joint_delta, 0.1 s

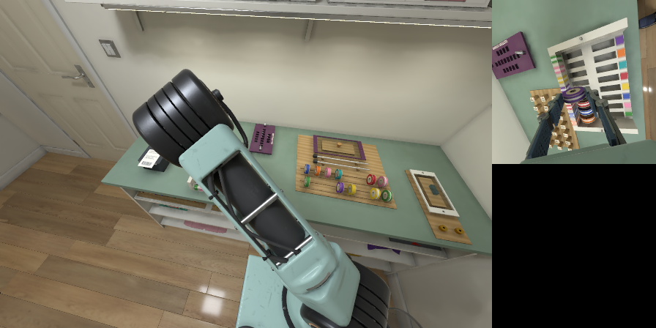R joints -68 49 -34 96 26 29 114, 501 361 935, 31 1 -95, -95 -2 -31, 51. Torso joints 433. Base. Camera -6 150 1563, 62 13 -78, 20 -98 0

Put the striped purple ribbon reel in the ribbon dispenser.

R510521514496509481496491 B500500500
